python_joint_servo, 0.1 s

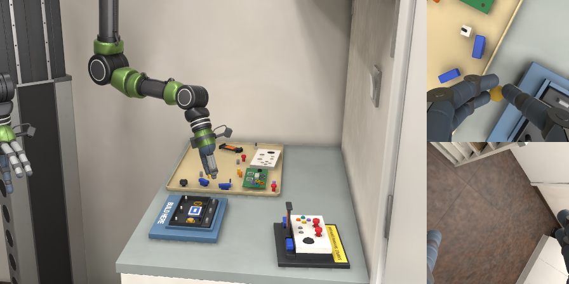R joints 0 -35 130 0 -99 0, 310 -221 1003, 58 0 -82, 82 0 58, 126, tips 0 -75 146, 12 74 147, -12 74 147. L joints 14 -13 101 13 -58 131, 418 326 918, -4 28 -96, 89 -42 -16, 7, tips 0 13 144, 12 -8 144, -12 -15 147. Torso joints 823. Base. Camera 1600 -653 1534, -73 61 -32, 64 77 0
right.servo_j([-0.003, -0.618, 2.266, -0.002, -1.729, 0.007])
right.gripper.move(0.126)
right.move_thumb(0.000, -0.075, 0.146)
right.move_index(0.012, 0.074, 0.147)
right.move_middle(-0.012, 0.074, 0.147)
left.servo_j([0.252, -0.227, 1.768, 0.229, -1.005, 2.279])
left.gripper.move(0.007)
left.move_thumb(0.000, 0.013, 0.144)
left.move_index(0.012, -0.008, 0.144)
left.move_middle(-0.012, -0.015, 0.147)
torso.move(0.823)
base.move(0.000, 0.000, 0.000)

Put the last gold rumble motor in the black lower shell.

left.servo_j([0.088, -0.166, 1.669, 0.234, -0.956, 2.341])
left.gripper.move(0.000)
left.move_thumb(0.000, 0.009, 0.143)
left.move_index(0.012, -0.007, 0.144)
left.move_middle(-0.012, -0.008, 0.144)
